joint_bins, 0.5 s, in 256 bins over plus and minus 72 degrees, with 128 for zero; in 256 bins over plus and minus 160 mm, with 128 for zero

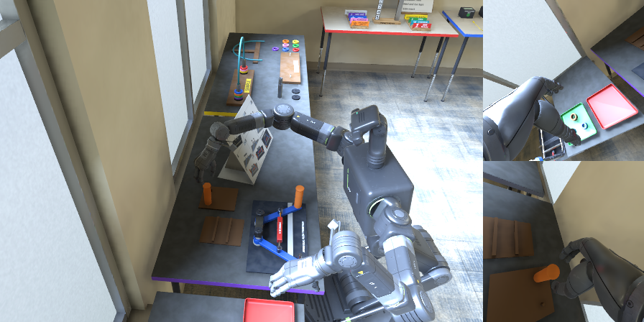R joints 110 39 -103 59 115 -55 -25, 683 -249 164, -1 0 -100, 77 64 0, 49, tips 15 15 124, 24 78 125, 6 78 125, -10 40 66, -21 39 60. L joints 110 76 -55 91 91 -99 4, 451 460 372, 0 0 -100, -98 21 0, 96, tips 15 12 123, 21 -106 124, 4 -106 125, -13 -107 122, -28 -104 102. Torso joints 186. Base. Camera 664 1043 1313, -8 -77 -63, -99 10 0

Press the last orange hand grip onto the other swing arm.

121 127 129 127 126 134 127 130 128 128 128 128 128 128 128 128 128 128 128 128 128 128 128 128 128 128 128 128 128 128 255 128 128 128 128 128 128 128 128 128 128 128 128 128 128 128 128 128 128 128
